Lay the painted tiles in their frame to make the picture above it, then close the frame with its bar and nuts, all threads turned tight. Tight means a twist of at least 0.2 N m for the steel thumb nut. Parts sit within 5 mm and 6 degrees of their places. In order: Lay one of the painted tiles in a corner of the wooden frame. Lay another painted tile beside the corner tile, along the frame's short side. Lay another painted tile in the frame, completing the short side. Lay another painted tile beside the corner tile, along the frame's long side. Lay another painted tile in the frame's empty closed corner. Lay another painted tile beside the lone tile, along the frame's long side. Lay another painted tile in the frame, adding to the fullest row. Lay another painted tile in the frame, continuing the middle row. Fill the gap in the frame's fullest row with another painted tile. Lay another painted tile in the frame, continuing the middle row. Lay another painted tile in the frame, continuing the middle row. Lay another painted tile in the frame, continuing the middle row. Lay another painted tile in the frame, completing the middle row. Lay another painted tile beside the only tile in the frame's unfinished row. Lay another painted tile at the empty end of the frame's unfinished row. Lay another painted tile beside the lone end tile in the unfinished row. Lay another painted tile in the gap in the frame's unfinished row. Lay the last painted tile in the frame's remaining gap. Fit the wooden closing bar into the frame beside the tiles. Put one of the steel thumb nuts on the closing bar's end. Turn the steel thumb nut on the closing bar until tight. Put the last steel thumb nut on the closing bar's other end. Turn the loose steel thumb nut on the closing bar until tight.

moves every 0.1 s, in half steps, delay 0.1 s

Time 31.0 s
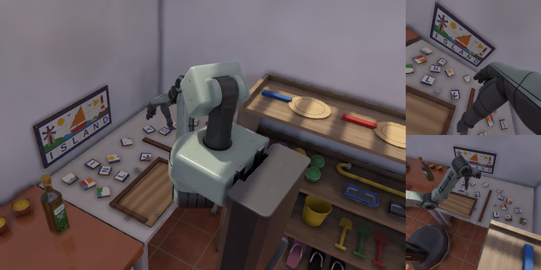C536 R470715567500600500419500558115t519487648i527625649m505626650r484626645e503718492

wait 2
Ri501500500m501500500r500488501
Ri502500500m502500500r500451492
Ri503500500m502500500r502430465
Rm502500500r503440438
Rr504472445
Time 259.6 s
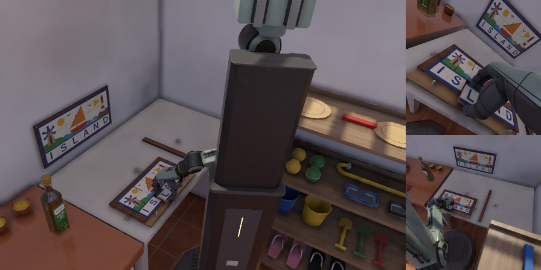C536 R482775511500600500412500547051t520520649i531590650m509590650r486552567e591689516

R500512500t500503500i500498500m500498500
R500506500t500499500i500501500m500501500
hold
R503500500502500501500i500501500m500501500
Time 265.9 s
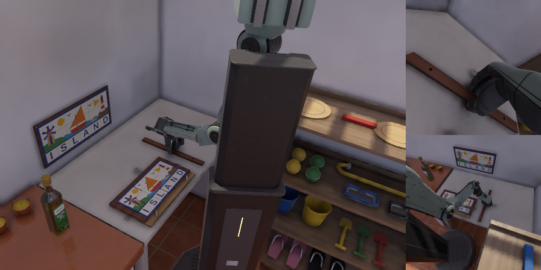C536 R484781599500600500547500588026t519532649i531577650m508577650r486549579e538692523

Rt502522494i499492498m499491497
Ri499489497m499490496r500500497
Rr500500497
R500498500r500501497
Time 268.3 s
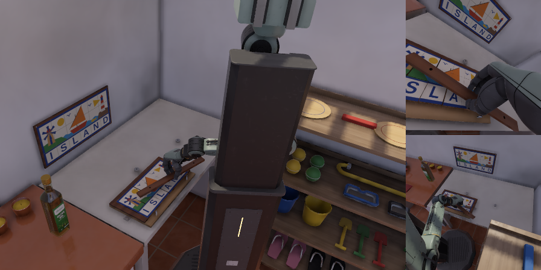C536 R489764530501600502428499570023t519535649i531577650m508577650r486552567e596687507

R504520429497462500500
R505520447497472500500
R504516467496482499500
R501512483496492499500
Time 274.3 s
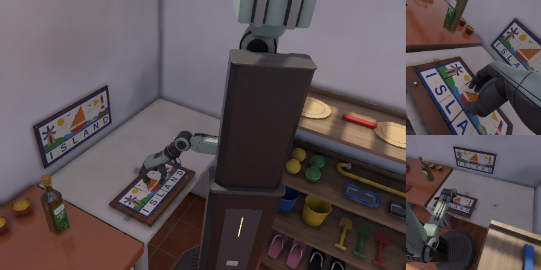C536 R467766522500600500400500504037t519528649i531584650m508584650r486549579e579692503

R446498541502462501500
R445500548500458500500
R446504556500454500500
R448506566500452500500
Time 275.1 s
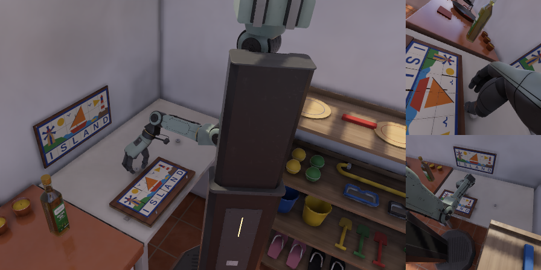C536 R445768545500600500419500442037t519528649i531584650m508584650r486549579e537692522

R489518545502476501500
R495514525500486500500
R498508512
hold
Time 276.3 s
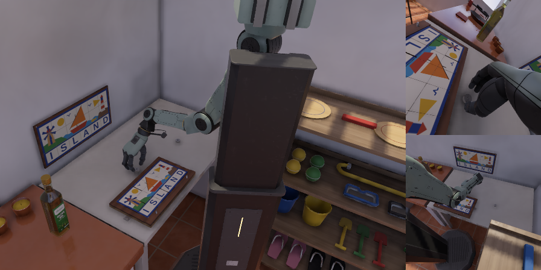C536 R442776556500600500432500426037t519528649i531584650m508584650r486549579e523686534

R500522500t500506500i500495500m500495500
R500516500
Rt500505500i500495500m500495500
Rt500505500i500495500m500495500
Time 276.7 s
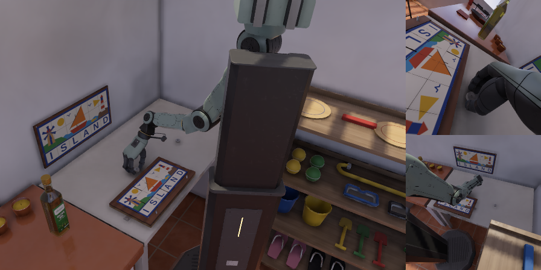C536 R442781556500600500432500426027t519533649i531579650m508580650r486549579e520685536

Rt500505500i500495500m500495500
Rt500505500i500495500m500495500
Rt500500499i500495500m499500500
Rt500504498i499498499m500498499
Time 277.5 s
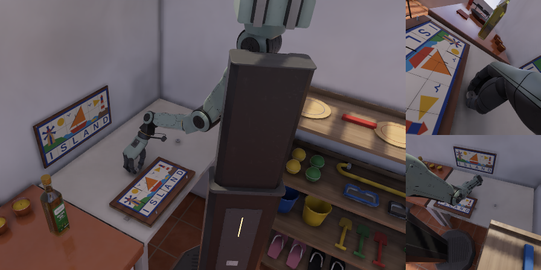C536 R442781556500600500432500426017t520538648i531575650m508575650r486549576e520685536

R500498500t501510497m500494498r500500497
R500488500t501511497r500500497
R501474498i499494498r500501497
R503456497500498500500r500501497
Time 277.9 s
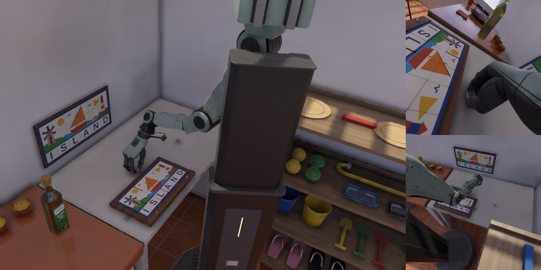C536 R442779556500600500432500427017t519538649i531574650m508575650r486549573e521685536

R505444491500494500500t501512497r500501497
R512444476500484500500i499493498r500501497
R521452458500472500500t502514496m500493497r500501497
R530468439501460498500t502515496r500501498
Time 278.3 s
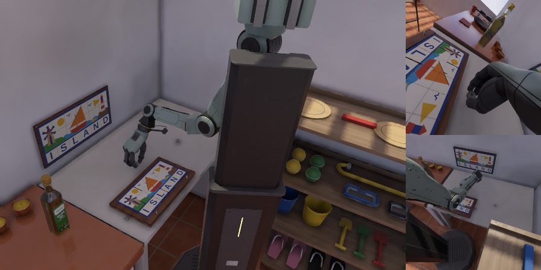C536 R444767552500600501439500421017t519539649i531574650m508575650r486550569e526688531

R535484423500448497500i498493498r500501499
R540496414498442499500
R541500409498440499500
R543502406497440497500
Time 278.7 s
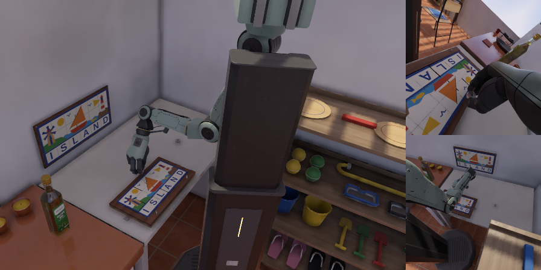C536 R452764535499600502474501404016t519539649i531574650m508575649r486551567e529690525

R543502406497438497500
R545502407498438499500
R545500407498438499500
R543500406498440499500
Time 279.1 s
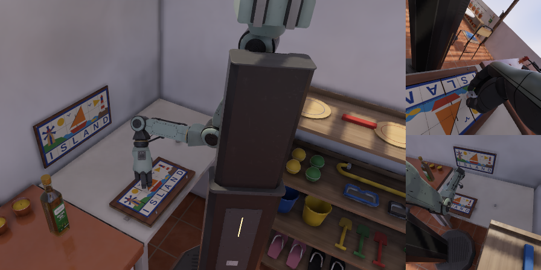C536 R461764515500600501520502402016t519539649i531574650m508575649r486551567e531691519

R542502408498440499500
R542502411497442497500
R539502418497444497500
R532502433498454499500
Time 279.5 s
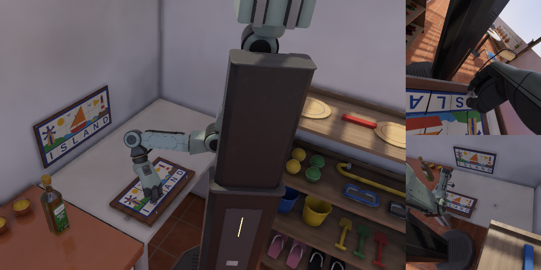C536 R471764495500600501561501420016t519539649i531574650m508575649r486551567e532692512

R523502449498468499500
R515502469498480499500
R507502485498490499500
hold
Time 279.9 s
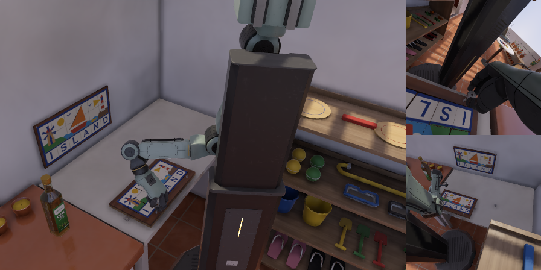C536 R475765486500600501577501436016t519539649i531574650m508575649r486551567e533692508

hold
hold
Rt503514496
hold
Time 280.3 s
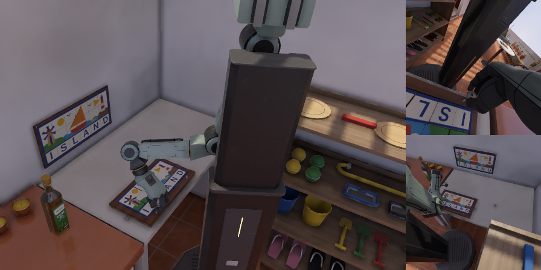C536 R475765486500600501577500436016t519539649i531574650m508575649r486551567e532692508

hold
hold
R497510500
R496518502499500502500
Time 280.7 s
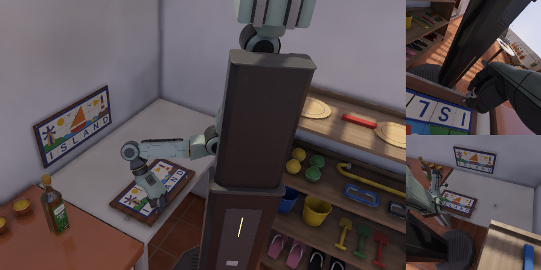C536 R475765486500600501577500436017t520539649i531574650m508575649r486551567e532692508

R497520503
R499518502
R499514502
R500510500
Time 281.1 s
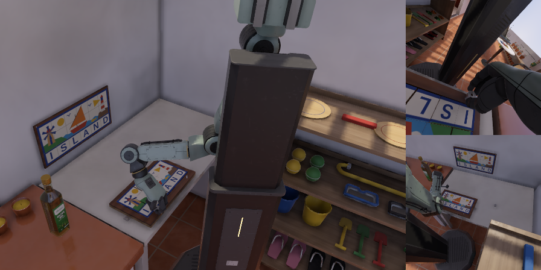C536 R474769486500600500577500436017t520539649i531574650m508575649r486551567e531692508

hold
hold
hold
R502502501
R502506501
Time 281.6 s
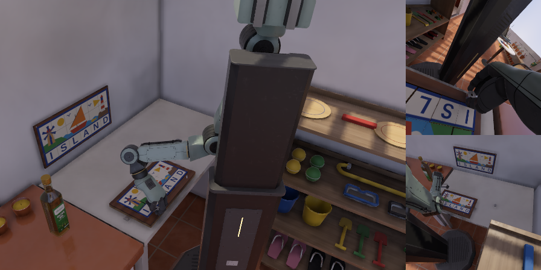C536 R474770486500600500577500436017t520539649i531574650m508575649r486551567e531692508

R502506501
R500504500
R500504500
R500504500
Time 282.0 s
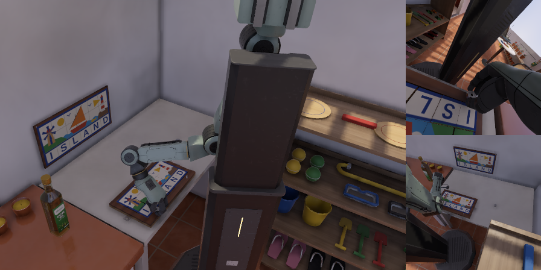C536 R475772486500600500577500436017t520539649i531574650m508575649r486551567e530692508

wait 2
R500500500
hold
Rt501515495i498491497
R500502500t501516495m499493497
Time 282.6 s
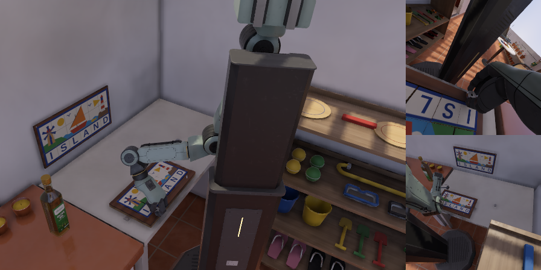C536 R475772486500600500577500436017t520539649i531574650m508575649r486551567e530692508

R500506500
R498506499t502516495
R498504499
R500504500
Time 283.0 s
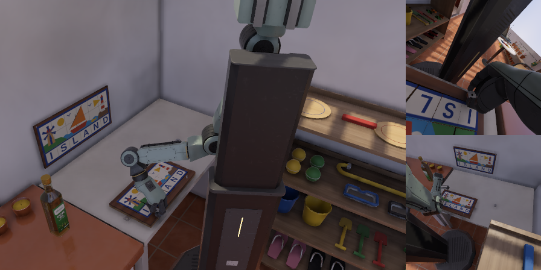C536 R475773486500600500577500436016t519539648i531574650m507574649r486551567e530692508

R500504500500504500500
R500502500500522500500
R500502500500544500500
R500502500499570502500
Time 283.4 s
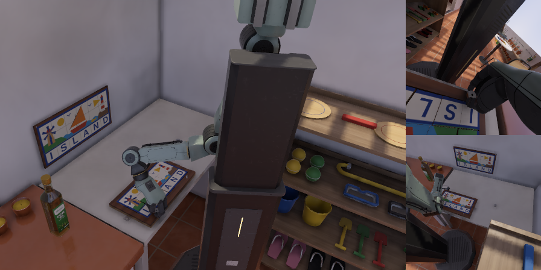C536 R475774486500600500569500428016t519539648i531574650m507574649r486551567e531692508

R502502501499590502500
R503502500499600502500
R501502498500600500500
R501502498500598500500
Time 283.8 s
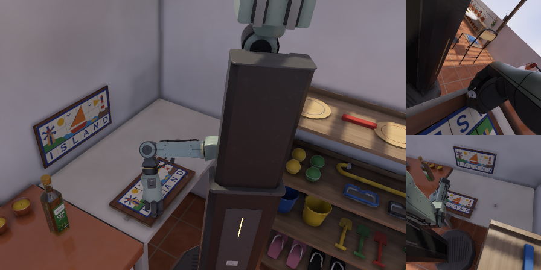C536 R475774486500600500508500400016t519539648i531574650m507574649r486551567e547695510

R501502498500592503500
R501502498500584503500
R501502498499574502500
R501502498499564502500
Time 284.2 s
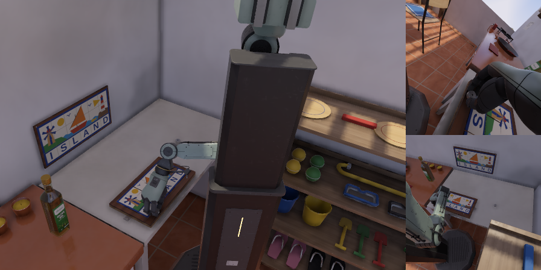C536 R475774486501600500445500416016t519539648i531574650m507574649r486551567e568694509

R500502500502558501500
R500502500502552501500
R501500498500546503500
R501502498500540503500
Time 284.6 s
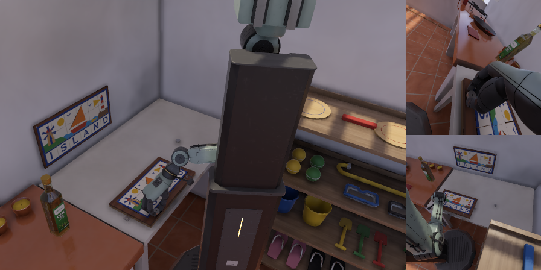C536 R475774486500600500416500446016t519539648i531574650m507574649r486551567e579692510

R500502500500538500500
R500502500500536500500
R498502499500532500500
R500502500500532500500
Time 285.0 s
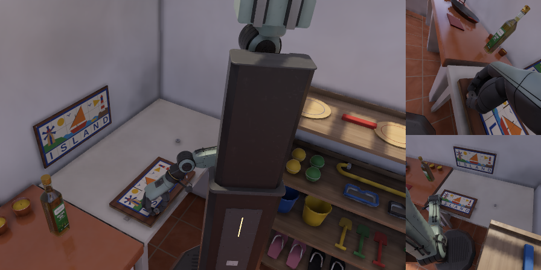C536 R475774486500600500404500472016t519539648i531574650m507574649r486551567e583691514

R500502500502532501500
R500502500502532501500
R500502500500534500500
R498502499500536500500
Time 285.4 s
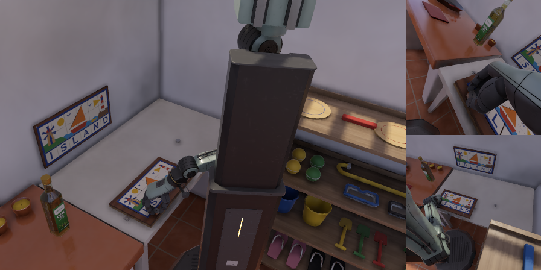C536 R475774486500600500400500496016t519539648i531574650m507574649r486551567e583691519

R498502499501540498500
R500502500501544498500
R500502500500548500500
R498502499500554500500
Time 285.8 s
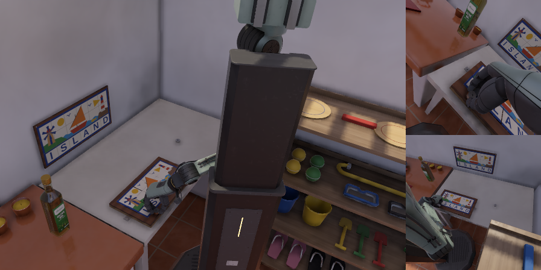C536 R475774486500600499404500527016t519539648i531574650m507574649r486551567e579692522

R498502499501556498500
R500502500501536498500t504517495i499491497m500495499
hold
hold
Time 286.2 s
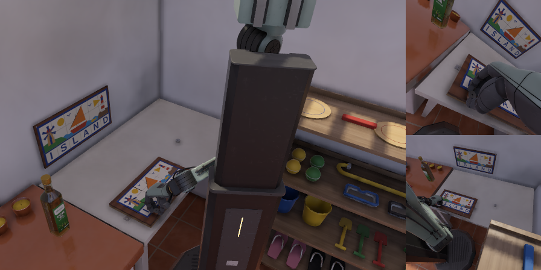C536 R475774486499600500417500556016t518539648i531573650m507574649r486551567e571693520

Rt503514496i498492498
Rt501506498i499497499m500498499
Rt499500500i499500500m500501500
Rt500499500i500501500
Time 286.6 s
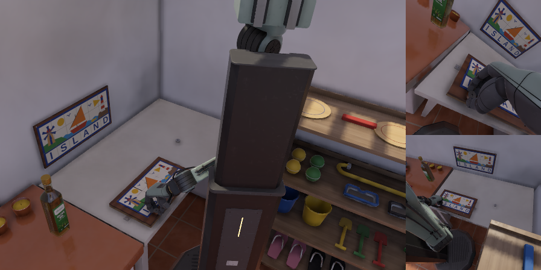C536 R475774486500600500417500556017t518538648i531574650m507574649r486551567e571693520

Rm500501500
Rt500499500i500501500m500501500
R500500500t500498500i500502500m500503500
Rt500496500i500504500m500504500
Rt500497500
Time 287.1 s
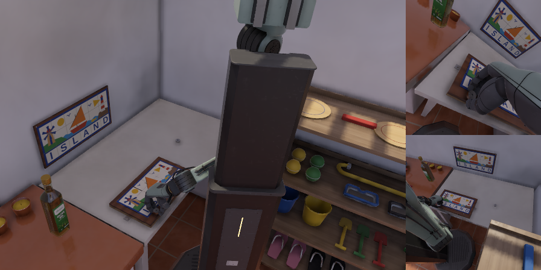C536 R475774486500600500417500556022t518536649i531576650m507577649r486551567e571693520

Rm500501500r500499502
Rt501499500r500499506
Rm501500500r500499506
Ri499500500r500499507
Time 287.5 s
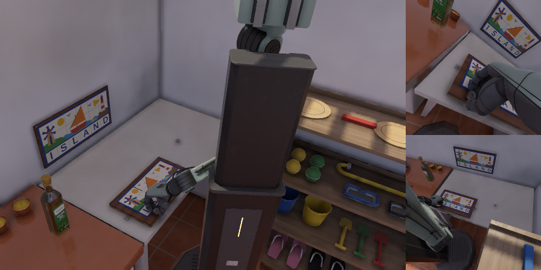C536 R475774486500600500417500556027t519533649i531579650m507579649r486550571e571693520

Rr500499506
Rr500498505
hold
R500500500500490500500
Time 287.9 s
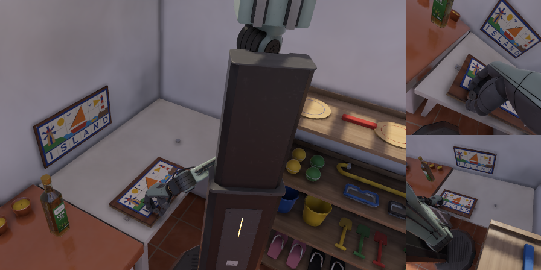C536 R475774486500600500417500556027t519533649i530579650m508579649r486549579e571693520

R497500500501474498500r500500501
R499500502501460498500
R500500503500452500500
R499500502499452502500
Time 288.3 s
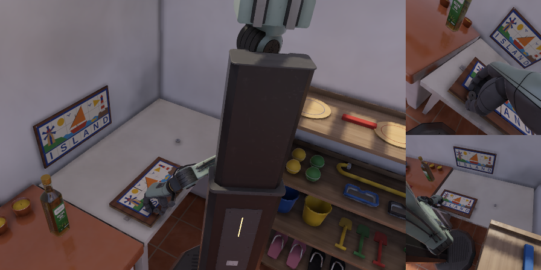C536 R475774486501600501407501536027t519533649i530579650m508579649r486548580e574693521

R500500500497456500500
R500498500498460499500
R502500501500462500500
R500500500499464502500
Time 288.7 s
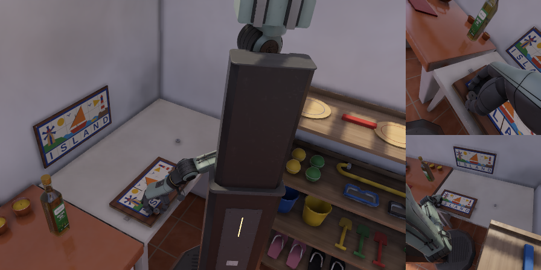C536 R475774486501600500400501503027t519533649i530579650m508579649r486548580e581691520

R500500500499468502500
R500500500500470500500
R502500501500470500500
R500500500500468500500
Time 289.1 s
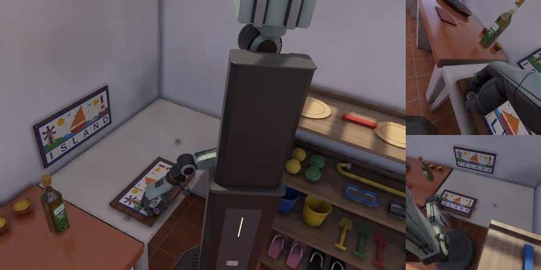C536 R475774486501600500402501478027t519533649i530579650m508579649r486548580e583691517

R500500500500466500500
R499500502500466500500
R499500502500464500500
R500500500500460500500
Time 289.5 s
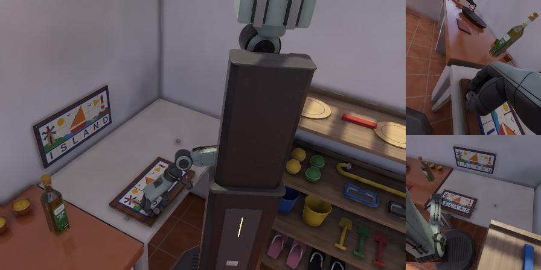C536 R475774486500600501411501454027t519533649i530579650m508579649r486548580e582692513

R500500500498456499500
R499500502498448499500
R499500502500442500500
R499500502500434500500
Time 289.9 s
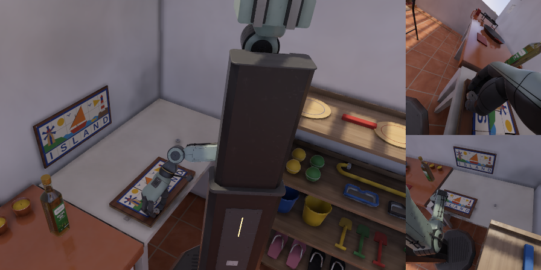C536 R475774486500600500434500425027t519533649i530579650m508579649r486548580e575693509

R502500501501426498500
R499500502501418498500
R499500502500410497500
R499500502500406497500
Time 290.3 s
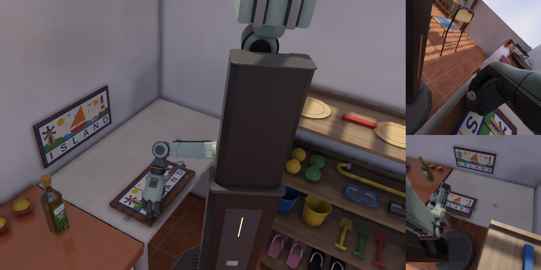C536 R475774486499600500486500401027t519533649i530579650m508579649r486548580e560695509

R500500500501404498500
R500500500503402497500
R500500500503402497500t500501500i500499500
R500500500500420497500t500505500i500496500m500496500
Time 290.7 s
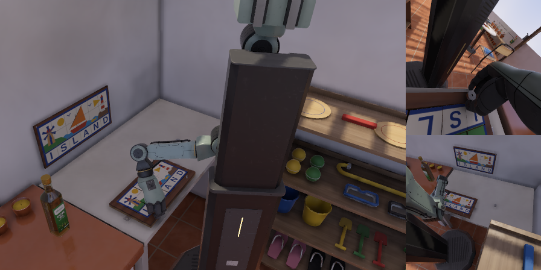C536 R475774486499600500556500417027t519533649i530579650m508579649r486548580e538693510

R500500500501440498500i500495500
R500500500501466498500t500505500i500495500m500496500
R500500500501488498500t500499500i501500500m500496500
Rt500499500i500501500m500496501
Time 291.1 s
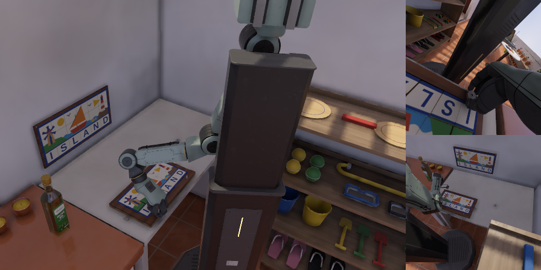C536 R475774486500600499583499444020t519536649i531576650m508575650r486548580e528691507

Rt501505499i499497499m500499500
Rt501510498i499494499m500498498r500500496
R500500500500520500500m500498498
R502500501500548500500t501510498m500496498
R502500501502572501500t501511497i499494498m500496498r500500497
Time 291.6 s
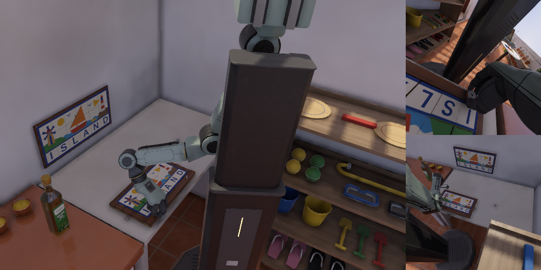C536 R475774486501600500580500440018t519537649i531575650m508574649r486548577e528691507

R502500501502590501500t502513496i499493498m500495498r500500497
R503500500500598500500t502514496i499492498m500494498r500500497
R501500498500600500500t503516495i498491497m499493497r500501497
R501500498500598503500t503517495r500501497
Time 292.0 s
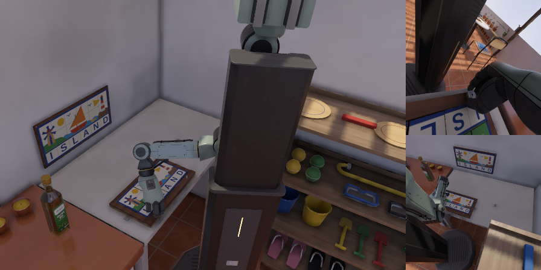C536 R475774486501600501528500404017t518538648i531574650m508574649r486548573e543694510

R501500498500594503500r500501497
R501500498500586503500m500495498r500501497
R500500500500578503500
R498500499502568501500
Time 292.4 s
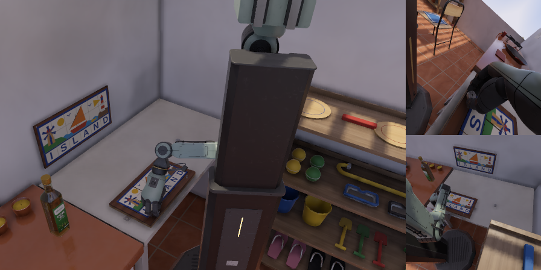C536 R475774486502600500458501409016t518538648i531574650m507573649r486550569e565695509

R498500499502560501500r500502499
R498500499502552504500
R498500499502546504500
R498500499502542501500
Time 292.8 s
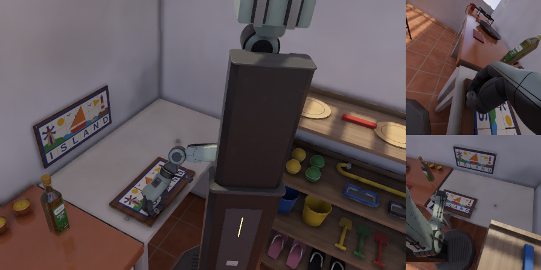C536 R475774486501600500421501438016t518538649i531574650m508573649r486552568e578693510

R498500499500538500500
R498500499500536500500
R498500499502534501500
R498500499502532501500
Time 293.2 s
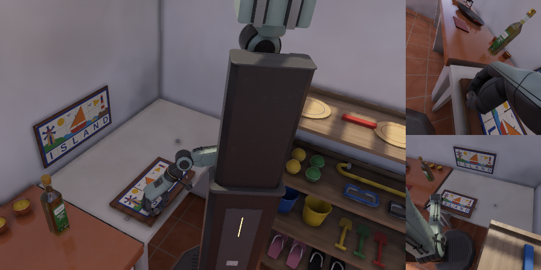C536 R475774486501600500406501465016t518538649i531574650m508573649r486552568e582692514

R498500499502532501500
R498500499500532500500
R498500499500534500500
R497500500502536501500t505517494
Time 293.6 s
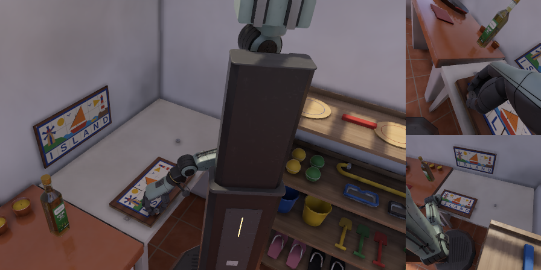C536 R475774486501600500401501489016t518538648i531574650m508573649r486552568e583691518

R497500500502536501500
R498500499501540498500
R498500499501546498500i498491497m500496499
R497500500500546500500t502509498i499495499m500498500
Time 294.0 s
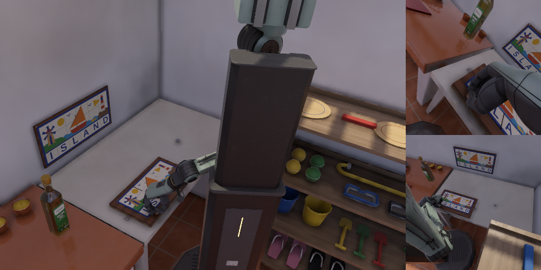C536 R475774486500600500402500517016t519538648i531574650m508573649r486552568e579692521

R497500500502540501500t500500501i500499500m500499500
R498500499503530500500t500499500i500501500m500501500
R498500499
Rt501500499i500502499m500501499
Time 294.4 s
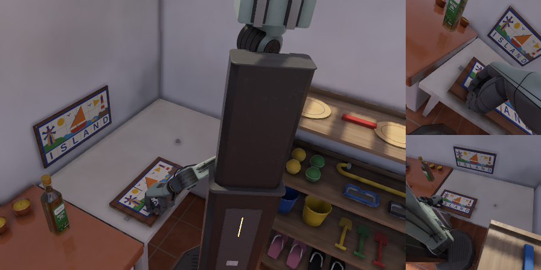C536 R475774486499600500411499545019t518536649i531574650m508574649r486552568e573693521

Ri500502500m500502500
Rt501498500i500503500m500504500
R502500501500498500500t501498500
R500500500498484499500i500502500m500501500
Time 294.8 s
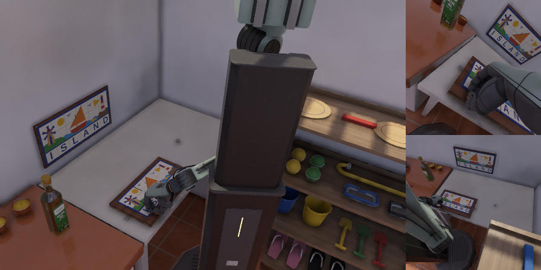C536 R475774486500600500411500546023t519534648i531577650m508576649r486552568e573693521

R500500500500468497500i500502500m500501500r500499503
R502500501500460500500r500497507
R503502503500456500500r500497508
R502500501500456500500m501501500r500498507
